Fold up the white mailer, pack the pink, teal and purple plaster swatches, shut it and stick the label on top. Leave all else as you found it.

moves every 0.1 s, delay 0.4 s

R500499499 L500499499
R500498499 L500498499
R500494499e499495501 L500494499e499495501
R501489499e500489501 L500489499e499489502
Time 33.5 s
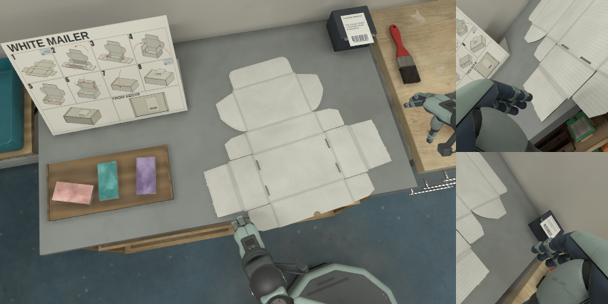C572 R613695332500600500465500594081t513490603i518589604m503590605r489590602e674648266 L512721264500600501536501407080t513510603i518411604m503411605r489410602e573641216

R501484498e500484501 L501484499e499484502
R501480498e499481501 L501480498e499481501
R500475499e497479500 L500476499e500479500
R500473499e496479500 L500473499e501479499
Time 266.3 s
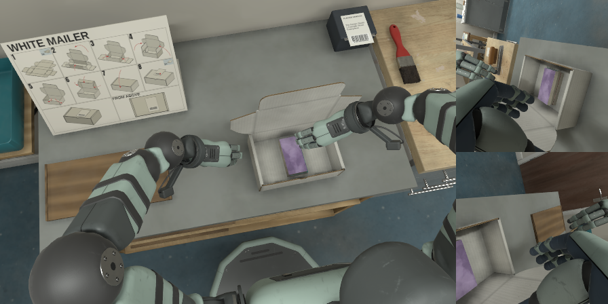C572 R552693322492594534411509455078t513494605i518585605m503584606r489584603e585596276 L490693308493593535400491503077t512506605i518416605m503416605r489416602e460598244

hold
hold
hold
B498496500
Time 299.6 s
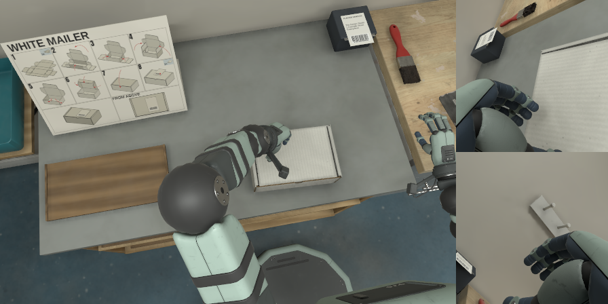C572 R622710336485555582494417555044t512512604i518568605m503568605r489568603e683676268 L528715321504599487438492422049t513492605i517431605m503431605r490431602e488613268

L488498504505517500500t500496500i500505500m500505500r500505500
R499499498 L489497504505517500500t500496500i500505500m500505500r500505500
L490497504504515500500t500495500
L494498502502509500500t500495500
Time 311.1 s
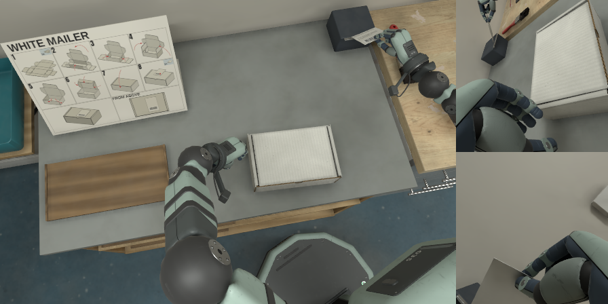C572 R602710403455561565473421555000t513537603i514544605m505537554r491535549e676668322 L501714312500600500429500429024t512479605i518442605m503443605r490442602e489618245

R463499462498493506500
R464499461498493506500e488516506
R464499461498493506500
R464499461498493506500
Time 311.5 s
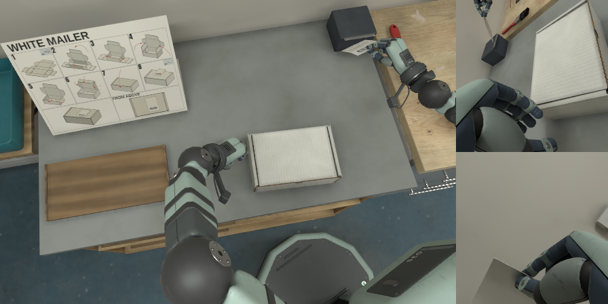C572 R590703387447562558472423557000t513537603i514544605m505538553r491536547e679663319 L501713311500600500429500429024t512479605i518442605m503443605r490442602e489618245

R464499461498493506500
R464499461498493505500
R463500462498493505500
R463500462498493506500e473526505
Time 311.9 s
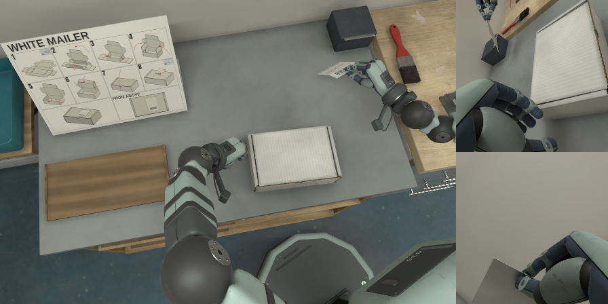C572 R574703370436558549473422557000t513537603i514544605m505538553r491536547e675669322 L501713312500600500429500429024t512479605i518442605m503443605r490442602e489618245

R464499461498493506500e472527502
R464499461498493506500e469526501
R467499464498494505500e469523500
R480499477499496503500e480514499
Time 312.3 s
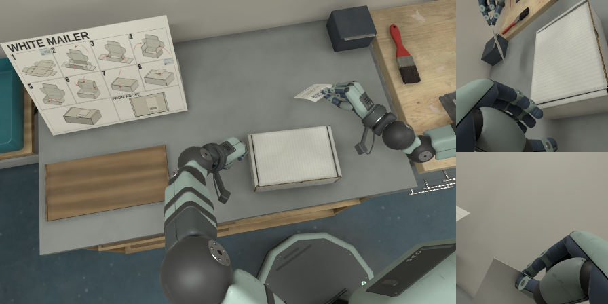C572 R558703352426554540473422557000t513537603i514544605m505538553r491536547e665678326 L500713312500600500429500429024t512479605i518442605m503443605r490442602e489618245

hold
hold
hold
hold
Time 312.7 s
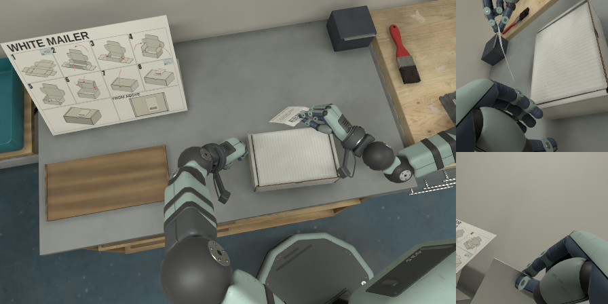C572 R543703336419549531474422557000t513537603i514544605m505538553r491536547e652689326 L500713311500600500429500429024t512479605i518442605m503443605r490442602e490618245

B500501499
B499505492
B498513479
R499499498 B497523463
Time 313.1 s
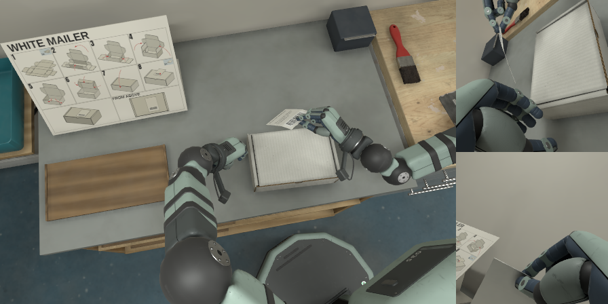C572 R543702336418549530474422557000t513537603i514544605m505538553r491536547e650691325 L501713312500600500429500429024t512479605i518442605m503443605r490442602e490618245

R498499496500500500500 B496532450
B495538440
R498499497 B495542434
B495544431
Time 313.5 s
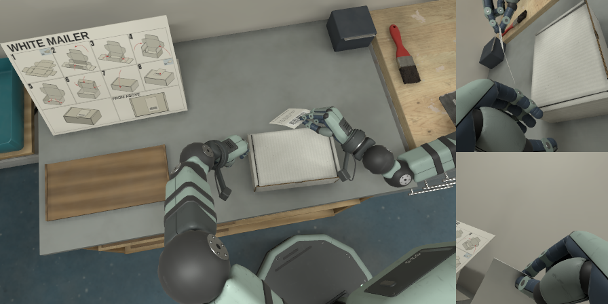C572 R546703336420549534477422558000t513537603i514544605m505538553r491536547e651690322 L502714314500600499426500433024t512479605i518442605m503443605r490442602e488618246

B495543432
B496540436
B496535443
B496529453
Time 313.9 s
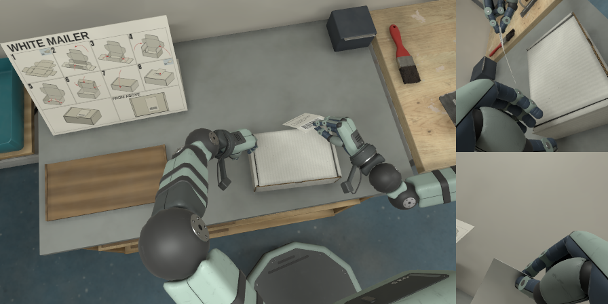C572 R554702332427549548488422561000t513537603i514544605m505538553r491536547e656691300 L507713318500600500415500448024t512479605i518442605m503443605r490442602e482618254

B497521467
B499511482
hold
hold
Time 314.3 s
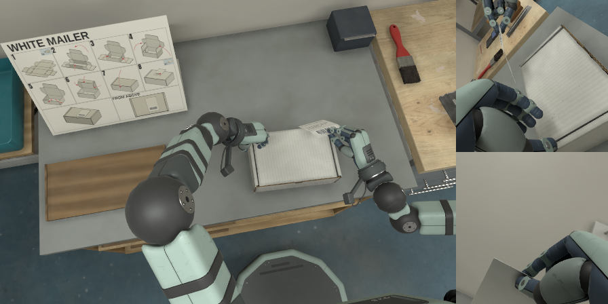C572 R562703327438549561500422562000t513537603i514544605m505538553r491536547e656690276 L514714322500600500406500465024t512479605i518442605m503443605r490442602e477618265

hold
hold
hold
Rt502514494i504480490
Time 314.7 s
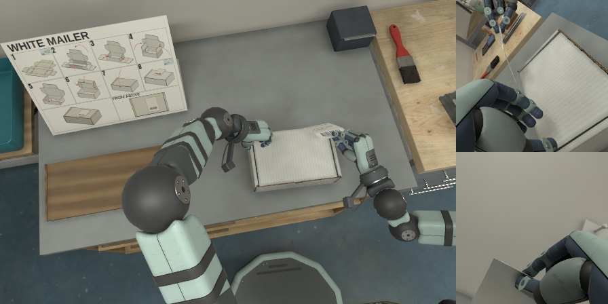C572 R564702326441549564503422562000t513537603i514544605m505538553r491536547e655690267 L515714323500600500405500469024t512479605i518442605m503443605r490442602e476618269

hold
hold
hold
R482502493500503497500
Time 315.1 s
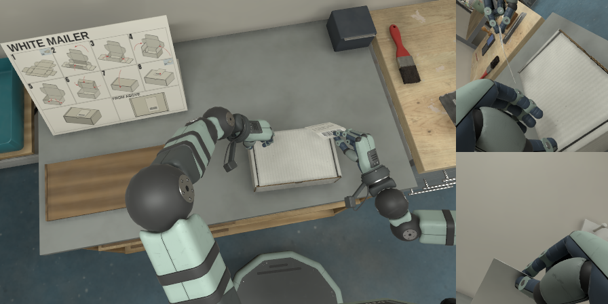C572 R565702326441549564503422562000t513537603i514544605m505538553r491536547e655691268 L516713323500600500405500469024t512479605i518442605m503443605r490442602e476618269

R464506487500507495500
R459509486500508494500e447544497
R464512488500507494500e452542484
R480518493e471528481
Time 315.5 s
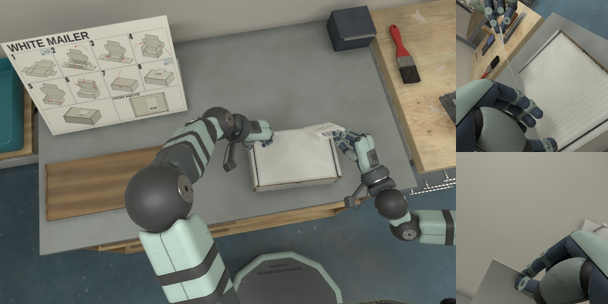C572 R564703326442549565503422562000t513536603i514543605m505538553r491536547e655691267 L516713323500600500405500469024t512479605i518442605m503443605r490442602e476618269

R495521496501502499500e490514486 L504499499
R502521491e498510485 L519499502500499500500
R503519485501500500500e500512479 L533499506500497500500
R503519483502500500500e501513475 L539499507500496500500
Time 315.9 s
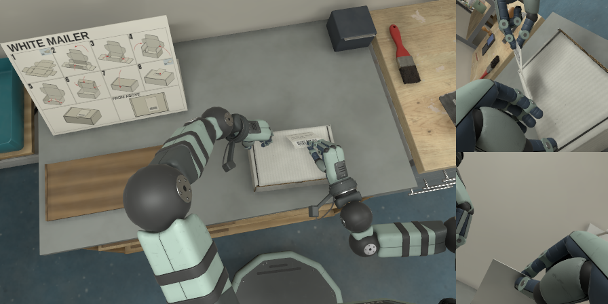C572 R548708321453553570503422562000t513536603i514543605m505538553r491536547e635707266 L515714323500600500405500469024t512479605i518442605m503443605r490442602e476618269

R502520484502500500500e500512476 L539499506500496500500
R502521486502500500500e499508482 L539498506501497500500
R501521489 L537500506501497500500
R501513493 L529509505500497500500
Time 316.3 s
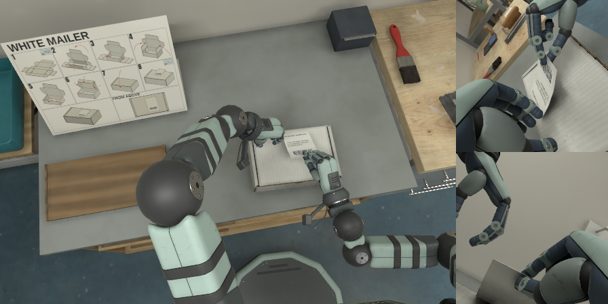C572 R548717317454553571504421561000t513536603i514543605m505538553r491536547e632714257 L525713325500600499406500467024t512479605i518442605m503443605r490442602e479618271

L520518503500498500500
L511524501
L503528499
L499523498
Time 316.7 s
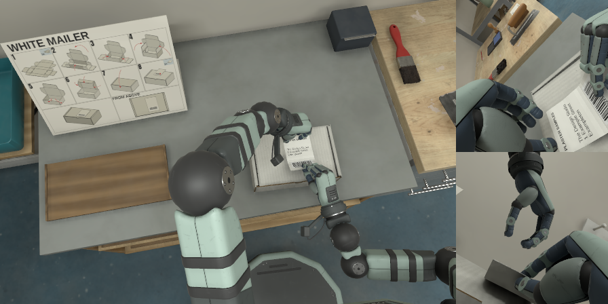C572 R549726311454551573504419559000t513536603i514543605m505538553r491536547e632718249 L542714329500600500407500462024t512479605i518442605m503443605r490442602e490619275

L499516498
L500513498
L500512498
L499507499
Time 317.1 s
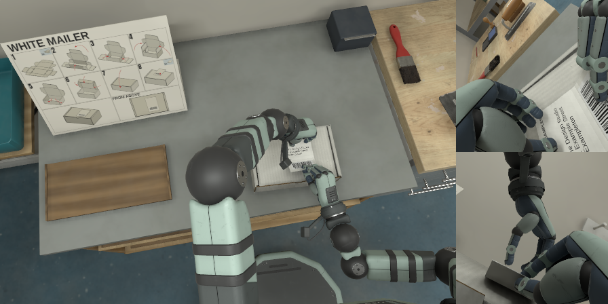C572 R549727311454551573504419559000t513536603i514543605m505538553r491536547e632718249 L546725330500600500408500461024t512479605i518442605m503443605r490442602e494627279

Lm500498501
Lt500499500
hold
Rt503512495i503486493
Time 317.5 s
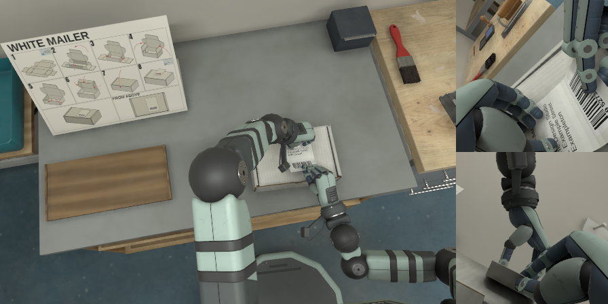C572 R549726311454551573504419559000t513535603i514543605m505538553r491536547e632718249 L546730330500600500408501461024t512480605i518443605m504444605r490442602e495632280

Rt501504499i501495498
Rt500499500i500501500 Lm499498501
hold
Rt500499500i500501500 Lt500499499m499497501
Rt500499500 Lm500497501
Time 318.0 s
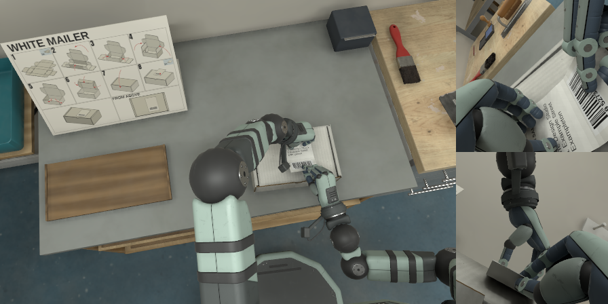C572 R549726311454551573504419559000t513535603i514543605m505538553r491536547e632718249 L546730330500600500408500461024t513480605i518442605m504443605r490442602e495632280

Rt501498500i500502500
Lt500498500
Rt501498500 Lt500497500i500501500m500499501
Lt501492499i500503500m500501500
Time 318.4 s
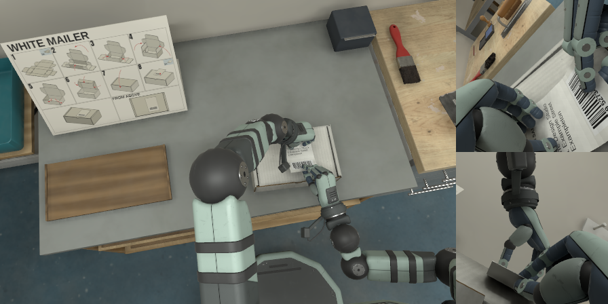C572 R549726311454551573504419559000t512534604i514545605m505538553r491536547e632718249 L546730330500600500408500461024t513480605i518442605m503443605r490442602e495632280

Rt501498500 Lt501488498i500506499m500503500
Rt501497500i500502500 Lm500502500
Rt500497500 Lt500495499i500504499
Lt499509502i500497501m500496501
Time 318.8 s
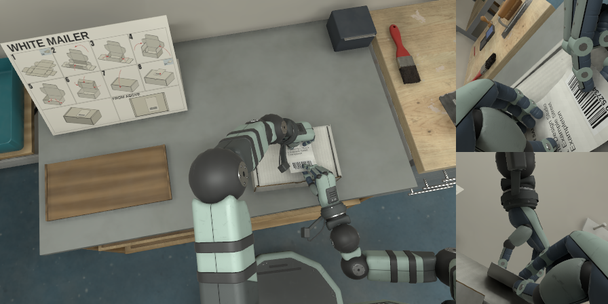C572 R549726311454551573504419559000t512532604i514546605m505538553r491536547e633718249 L546730330501600501408501461024t513480604i518443605m503443605r490442602e495632280

Rt499498500i499502500 Li500496501m500495501
Rt500495500i499504500m500501503r500499504 Li499495502m500494502
Rt501494500i499505500m500499505 Lt499507501i499496501
Rt501494501m500497505r500500505 L498505498t499507501i499496501m500496502
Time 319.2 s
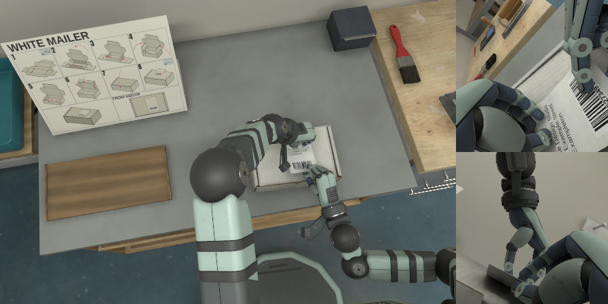C572 R549727311454551573504419559001t513529604i514547605m505538553r491536547e633718249 L546730330501600501408501461010t514469602i518446604m503446604r490442602e495633281

R500499497t501494501i499504501m500499505r500499505 Lt500506501
R503498489496498500500t502493501i500504501m500501503 Lt500506501i500496501m500496502
R509497481492494499500i500504500m500501503r500499503
R521493484490490498500t500496500i500506500
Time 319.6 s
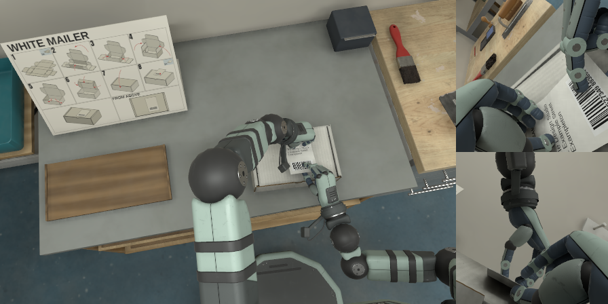C572 R549726311454551573504419559007t512525604i513551605m505538555r491535550e632718249 L546730330501600501408501461020t513476604i518444605m503443605r490442602e495632280

R530489493489488497500i499506500 Li500496500m500496501
R533487503490487494500m500500501
R532487510492486492500t500501500i500501500e554443513 L499504498
R528489516495486490500t500499500i500502500e545440510 L499495495
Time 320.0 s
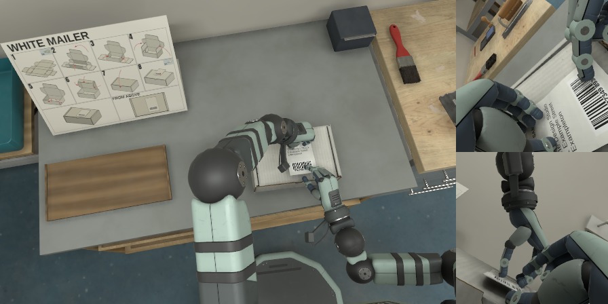C572 R551726307451555568501423564015t513519605i513556606m505537560r491534555e637716248 L546730330501600501408501461024t513479605i517443606m503442605r490442602e495632280

R525490520496487488500i500501500e534443508 L500486490t499502500
R523490520497487487500t500496500i500504500 L502486479t500499500i500502500m500500501
R522490519497487486500t500499500i500501500 L503495469t500497500i500503500m500503500
R522491520497488486500t500497500i500504500 L502505477m500503499
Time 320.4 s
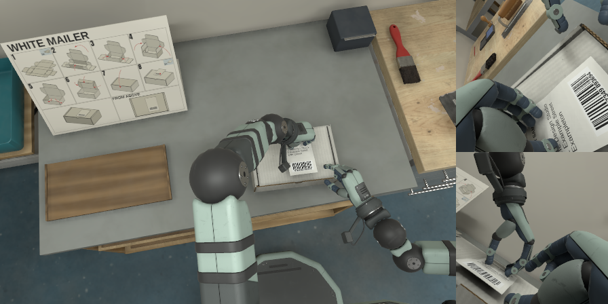C572 R564721307446569548481434572020t513517605i512561606m505537562r491534555e661696254 L546730330500600501408501461027t513481605i517441605m503442605r490442602e495632280

R523492520496488486500t500499500i500501500 L500513490
R522493522496487486500t500496500i500504500 L499513497
R522493522496487486500t500499500i500501500
R522492520497487487500t500496500i500504500 L498493499
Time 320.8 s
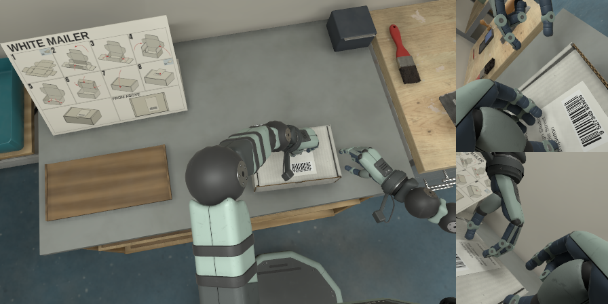C572 R575718316453581535454443569023t513514605i512564606m505537562r491534555e673674256 L547726322500600500408500461028t513481605i517441606m503440606r490442602e494625278

R520493518497488488500t500494500i500506500 L498485495t499499499
R512495510498493492500i500505500 L501486482
L503496471
R499499498 L502506477
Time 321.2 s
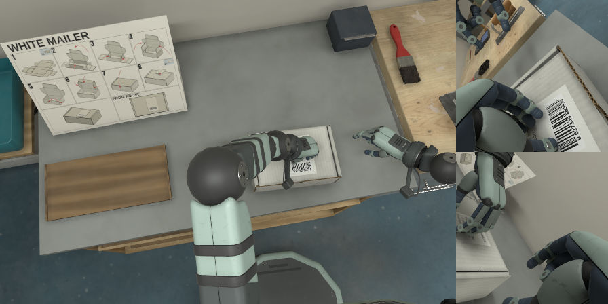C572 R586714326465591523432459561027t513512605i512567606m505537562r491534555e675664258 L548730319500600500408500461025t513480605i517442605m503442605r490442602e494627279

L501513490
L500513497
L499508500
hold
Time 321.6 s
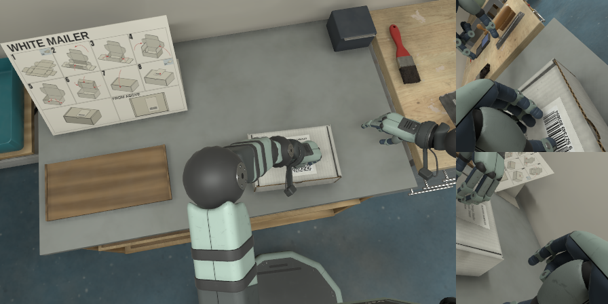C572 R592713331474595517421469553035t513507605i512572606m505537562r491534555e673661262 L548726313500600500408500461024t512479604i517442606m503442605r490442602e494622276

L498500499t500502500i500497500m500497500r500497500
L496487499i500496500m500496501e495492496
L492474500500499500500e490482491
L478474501501498499500t500504500i500497500m500497500r500497500e480482488
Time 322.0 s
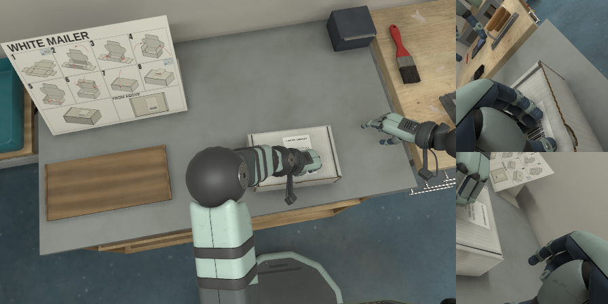C572 R592713331474595517421469554035t512506605i512572606m505537562r491534555e673661262 L549730311500600500408500461023t512479604i517443605m503443605r490442602e494625278

L464482502501496497500t500502500i500499500m500499500r500498500
L456487503501496497500t500505501i500496500m500496500r500496500
L453489504502496497500t500502500i500499500m500499500r500499500
L454490504502496497500t501505500i500496500m500496500r500496500
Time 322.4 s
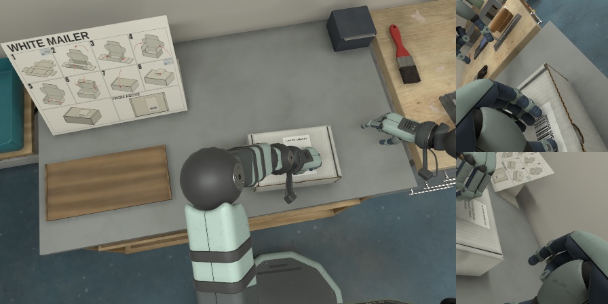C572 R592713331474595517422469554035t512506605i512572606m505537562r491534555e673661262 L548725311500600500408500460028t512481604i517439605m503439605r490439602e492620276

L455491503502495497500t501501500i500499500m500499500r500499500
L455490503502495497500t500504500i500496500m500496500r500496500
L455490503501496497500t500501500i500499500m500499500r500499500
L455491504501496497500t500504500i500496500m500496500r500496500
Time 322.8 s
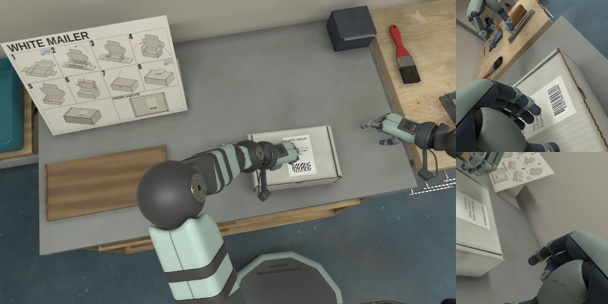C572 R592713331474595517421469553035t512506605i512572606m505537562r491534555e673661262 L530718312504600503411505455036t512485605i517436605m503436605r490436602e478616269

L458491504502496497500t500507500i500493500m500493500r500493500
L474495502501497498500t500507500i500493500m500493500r500493500
L492498500r500495500
hold
